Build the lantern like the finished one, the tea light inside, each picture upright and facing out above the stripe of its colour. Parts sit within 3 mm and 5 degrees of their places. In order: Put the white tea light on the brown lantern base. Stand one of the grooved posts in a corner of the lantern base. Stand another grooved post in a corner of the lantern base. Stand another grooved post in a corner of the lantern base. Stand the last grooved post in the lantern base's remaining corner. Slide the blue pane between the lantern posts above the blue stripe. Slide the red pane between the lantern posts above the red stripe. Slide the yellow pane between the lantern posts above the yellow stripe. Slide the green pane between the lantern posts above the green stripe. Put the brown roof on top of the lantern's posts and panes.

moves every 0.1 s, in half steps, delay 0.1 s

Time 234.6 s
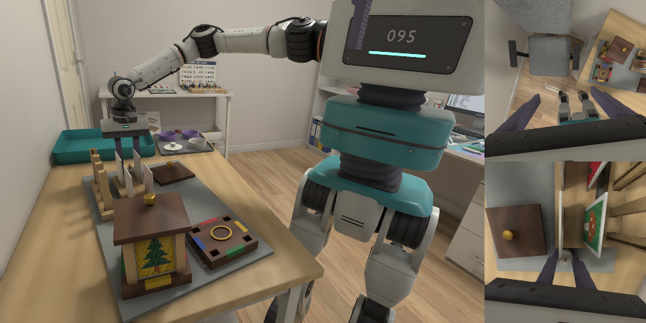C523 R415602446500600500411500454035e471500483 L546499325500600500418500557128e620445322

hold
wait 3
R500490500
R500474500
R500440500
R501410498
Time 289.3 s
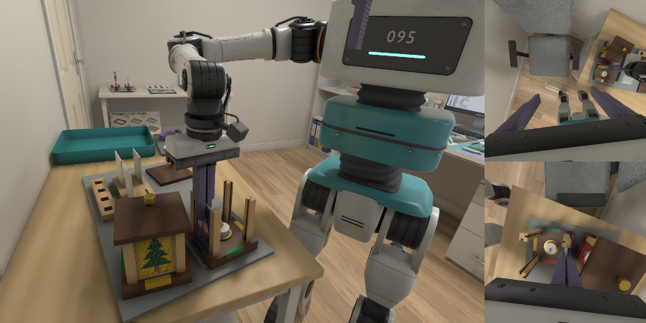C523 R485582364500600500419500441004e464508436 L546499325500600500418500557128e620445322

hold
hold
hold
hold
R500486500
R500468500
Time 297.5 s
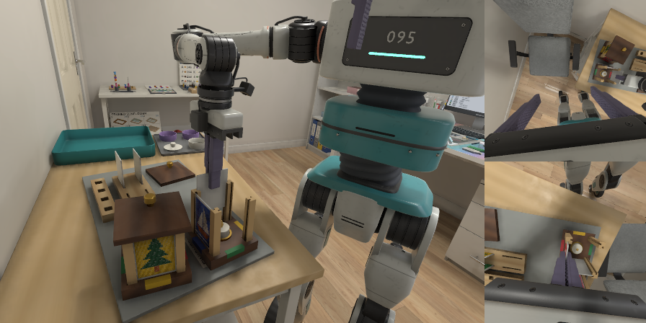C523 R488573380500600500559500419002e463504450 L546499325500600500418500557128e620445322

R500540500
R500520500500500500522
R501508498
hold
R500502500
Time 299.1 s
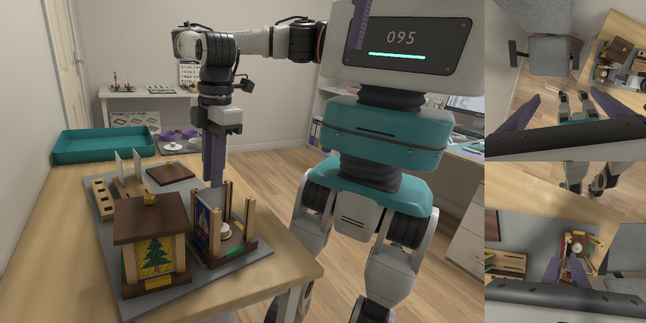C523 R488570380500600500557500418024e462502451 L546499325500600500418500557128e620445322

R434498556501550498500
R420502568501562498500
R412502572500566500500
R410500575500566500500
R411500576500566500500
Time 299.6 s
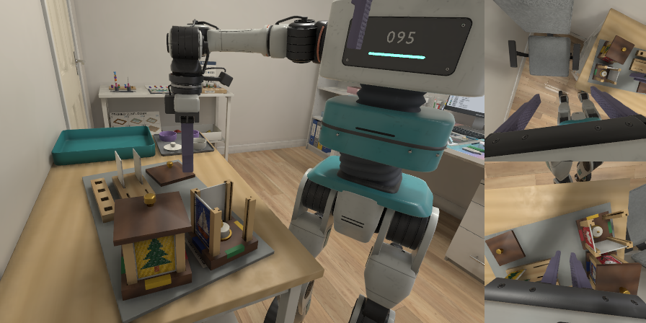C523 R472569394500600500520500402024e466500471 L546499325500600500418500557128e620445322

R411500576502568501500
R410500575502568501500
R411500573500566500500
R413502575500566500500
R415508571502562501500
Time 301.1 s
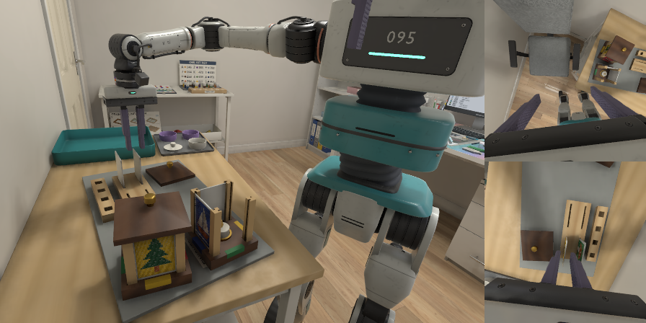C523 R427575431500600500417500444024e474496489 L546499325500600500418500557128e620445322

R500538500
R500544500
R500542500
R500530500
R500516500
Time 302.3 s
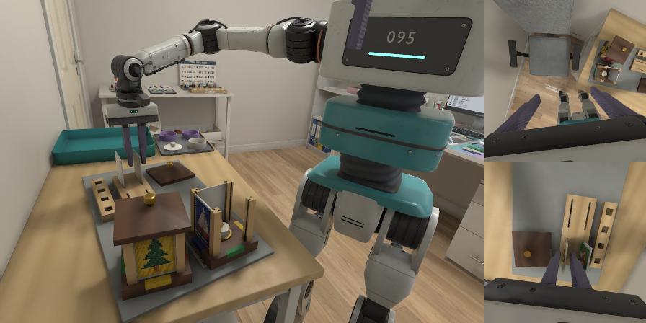C523 R427587431500600500417500444024e473497487 L546499325500600500418500557128e620445322

hold
hold
hold
hold
R500490500
R501472498
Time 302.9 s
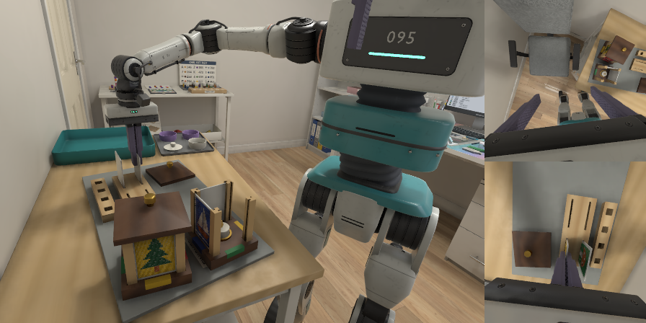C523 R427587432500600500417500444002e473497487 L546499325500600500418500557128e620445322

R509438494
R521408485
R544396468
R566398454500498500500
R580406445
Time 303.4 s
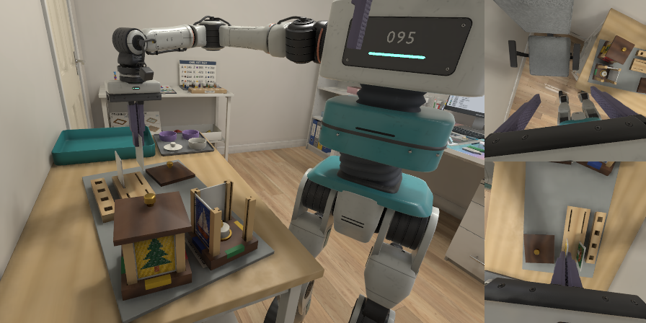C523 R432568428499600500417499444002e475495490 L546499325500600500418500557128e620445322

R589422437
R594452433
R597480430500498497500
R601494428e474500448 Le498500499
R600498429
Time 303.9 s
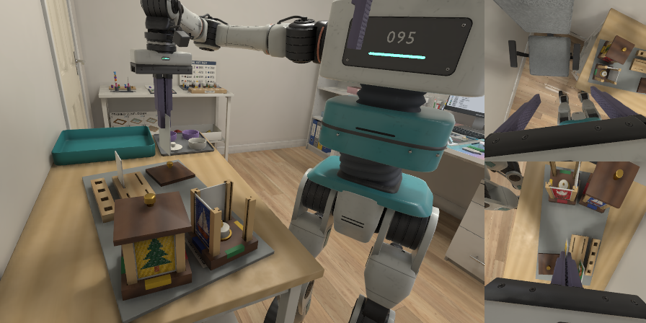C523 R454551412499600500418499443002e471496483 L546499325500600500418500557128e620445322

R598498428
R600502429500498497500
R598502431
R597502433
R593502435e489500397
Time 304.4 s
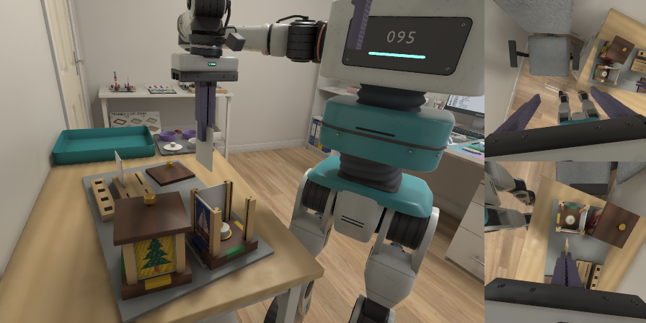C523 R484551391499600500419500442002e463497461 L546499325500600500418500557128e620445322

R584506440e497498403
R558516458e502502434
R531522478
R512514491
R501506498500498500500
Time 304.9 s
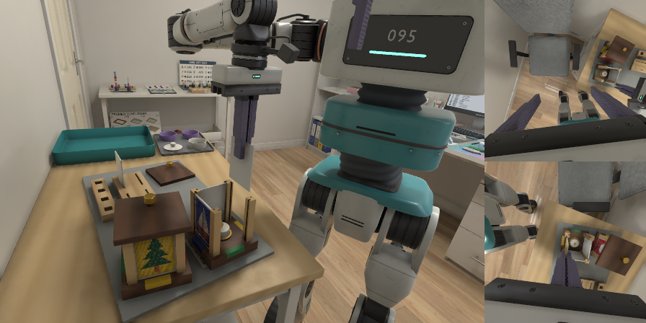C523 R503554378500600500419500442002e462497439 L546499325500600500418500557128e620445321

R500500500
R500500500500500500500
hold
R497504500
R497508500500498500500
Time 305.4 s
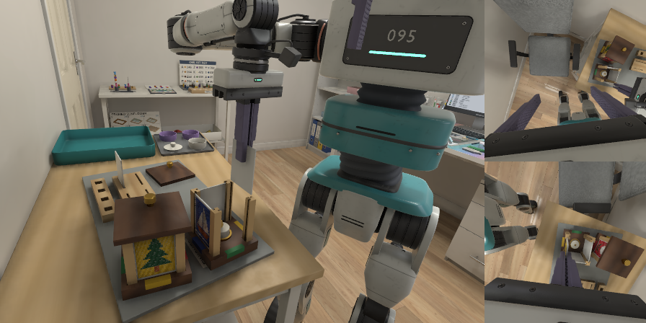C523 R504554377500600500419500441002e462498439 L546499325500600500418500557128e620445321

R500510500
R500510500
R500510500
R500510500
R500506500
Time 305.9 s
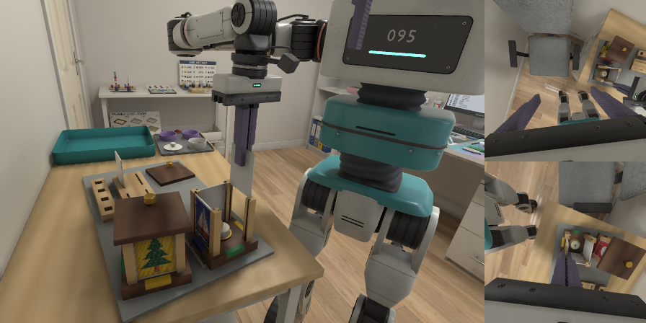C523 R503557377500600500420500441002e462499439 L546499325500600500418500557128e620445321

hold
hold
R500506500
R500516500
R500534500
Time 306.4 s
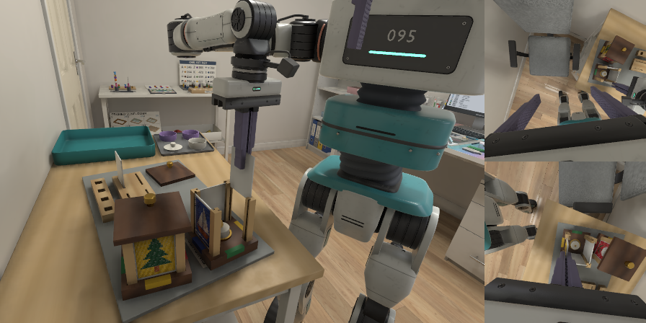C523 R503559377500600500420500441002e462500440 L546499325500600500418500557128e620445321

R500552500
R500562500
R500566500
R500564500
R500556500
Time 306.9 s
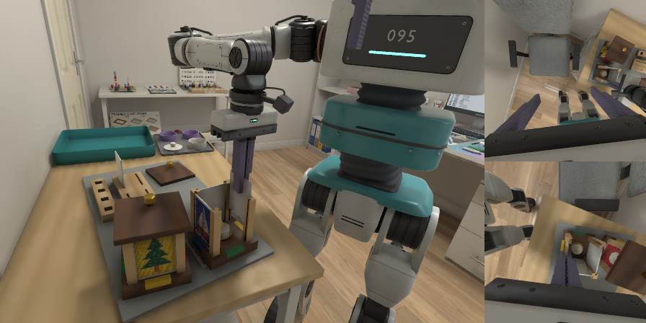C523 R503575377500600501420500441002e463506440 L546499325500600500418500557128e620445321

R500538500
R500520500500500500522
R500508500
R500504500
hold
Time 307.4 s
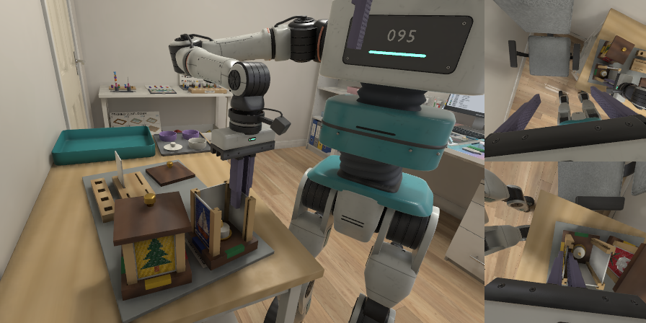C523 R503582377500600500420500441021e464510441 L546499325500600500418500557128e620445321

hold
hold
hold
hold
hold
R500488500
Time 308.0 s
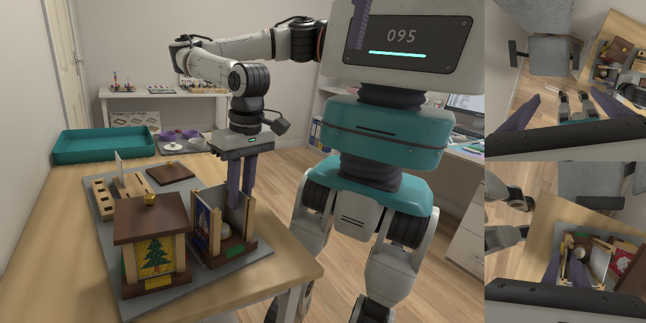C523 R503582377500600500420500441024e464510441 L546499325500600500418500557128e620445321

R500472500
R499448502
R495430504
R476444512
R454468526
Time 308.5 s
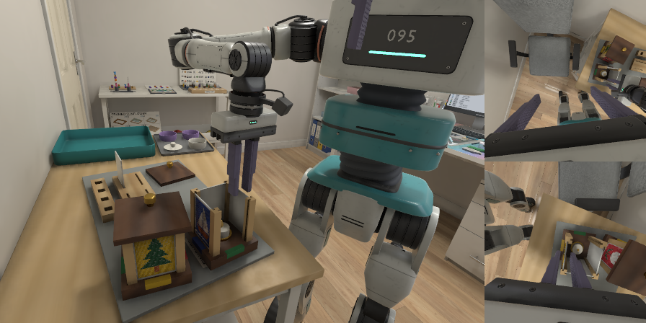C523 R503572378500600500420500441024e463506441 L546499325500600500418500557128e620445321

R426488540500502500500
R406498550
R400500555
R398500557
R397500556502502501500
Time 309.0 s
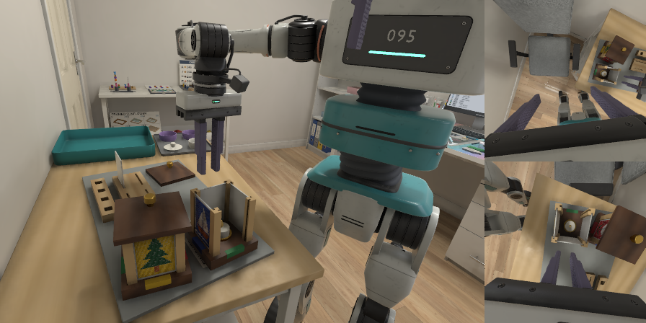C523 R482567389500600500419500441024e464501462 L546499325500600500418500557128e620445321

R398500554
R400500555500502500500
R398500557
R397500556
R398500554
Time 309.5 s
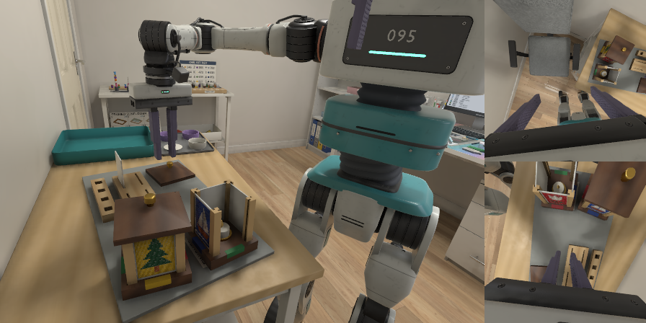C523 R456567403501600500418501443024e469498478 L546499325500600500418500557128e620445321

R398500554500502503500
R400504555
R405516551
R414528546500502500500
R440532530
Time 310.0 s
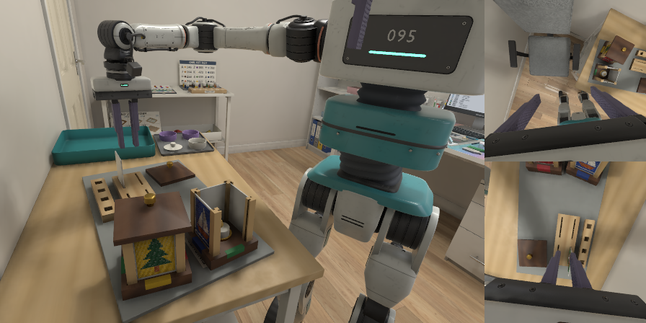C523 R428568419500600500417500444024e470497480 L546499325500600500418500557128e620445321

R468528516500500503500
R488516503
R497506500
hold
hold
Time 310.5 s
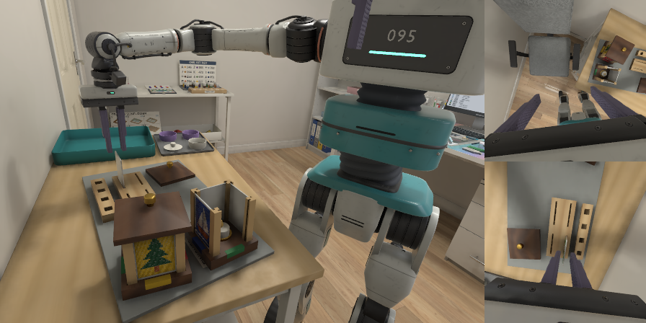C523 R416574425500600500417500444024e469499478 L546499325500600500418500557128e620445321

R501504498
R501512498
R503526500
R503538500
R500544500
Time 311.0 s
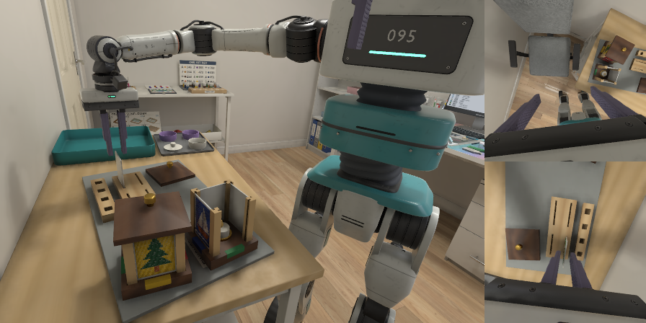C523 R417577425500600500417500444024e469499478 L546499325500600500418500557128e620445321

R500544500500498500500
R500532500
R500516500
hold
hold
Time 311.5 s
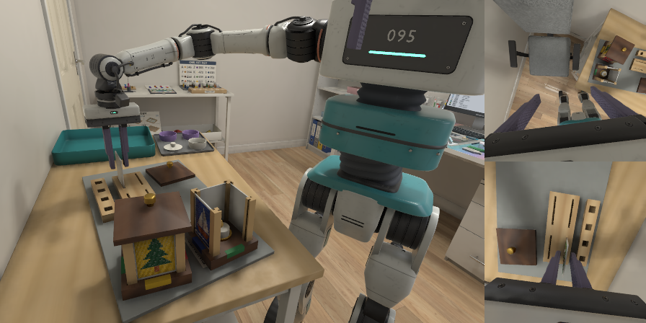C523 R417587425500600500418500443024e468502477 L546499325500600500418500557128e620445321

R500500500500500500476
hold
hold
hold
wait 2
R500500500
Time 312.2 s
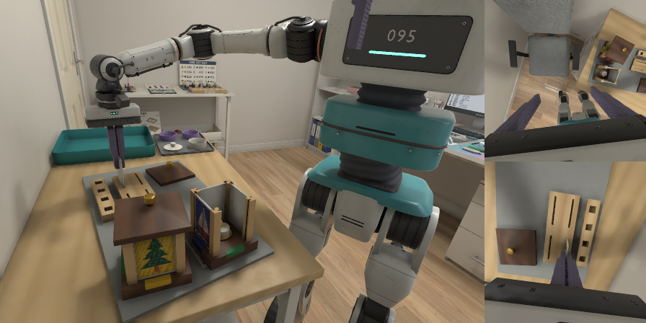C523 R417587425500600500418500443003e468502477 L546499325500600500418500557128e620445321

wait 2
R500488500
R501472498500502500500
R509440494500506500500
R521410485500510500500
R541396468500520500500
